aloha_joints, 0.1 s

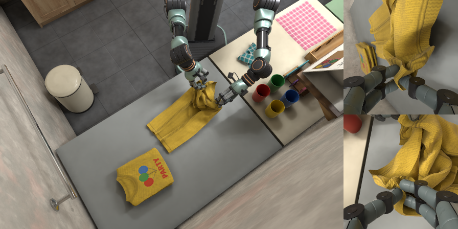R joints 33 -1 75 28 -97 57, 619 -122 104, 15 48 -87, 65 -70 -27, 0, tips 0 -5 142, 12 7 144, -12 8 145. L joints 46 -13 40 38 -56 -75, 724 -51 104, 42 -68 -60, -16 60 -79, 0, tips 0 6 142, 12 -9 145, -12 -9 145. Torso joints 722. Base. Camera 1148 -304 1197, -33 2 -94, 5 100 1
[0.797, -0.224, 0.705, 0.655, -0.974, -1.312, 0.00, 0.000, 0.006, 0.142, 0.012, -0.009, 0.145, -0.012, -0.009, 0.145, 0.580, -0.010, 1.309, 0.493, -1.693, 1.000, 0.00, 0.000, -0.005, 0.142, 0.012, 0.007, 0.144, -0.012, 0.008, 0.145, 0.722, 0.000, 0.000, 0.000]

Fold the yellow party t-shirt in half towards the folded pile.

[0.794, -0.222, 0.713, 0.654, -0.978, -1.310, 0.00, 0.000, -0.011, 0.132, 0.012, 0.007, 0.138, -0.012, 0.006, 0.138, 0.580, -0.010, 1.309, 0.492, -1.694, 1.001, 0.00, 0.000, 0.009, 0.133, 0.012, -0.007, 0.137, -0.012, -0.006, 0.138, 0.722, 0.000, 0.000, 0.000]
